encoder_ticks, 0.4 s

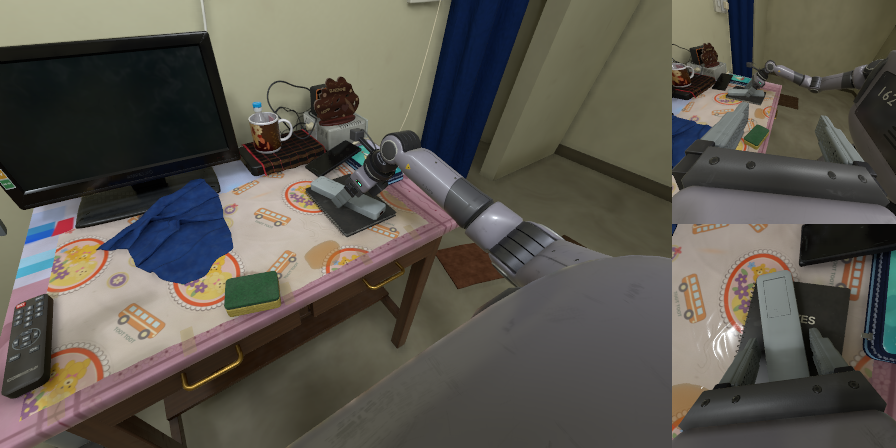R joints 41 38 -22 72 -126 68 -16, 619 -379 34, 56 20 -81, 35 -94 1, 69. L joints 40 47 -20 116 120 -64 142, 398 121 302, 5 -98 -19, -100 -6 2, 94. Torso joints 299. Camera 130 -44 470, 63 -39 -67, -52 -85 0
2511,2485,1799,2866,609,2820,1864,69,2507,2583,1825,3365,3417,1314,3662,94,299

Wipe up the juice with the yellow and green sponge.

2511,2486,1799,2867,609,2821,1864,76,2507,2583,1825,3365,3417,1314,3662,94,299
